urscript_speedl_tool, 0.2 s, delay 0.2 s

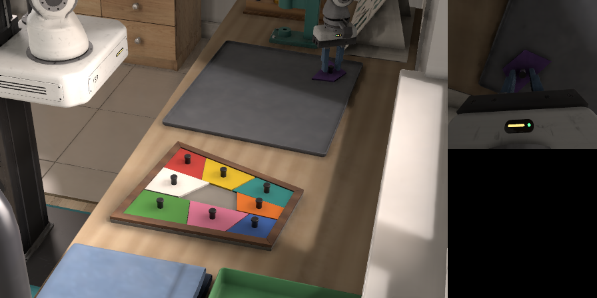R 315 955 1833, 0 100 0, -96 0 -28, 28. Base. Camera 984, 1 56 83, 100 -1 0

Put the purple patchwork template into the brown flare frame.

speedl(in_tool([0.000, 0.000, 0.000, 0.00, 0.00, 0.00]), a=5)
rq_move(189)
set_base([0.000, 0.000, 0.00])
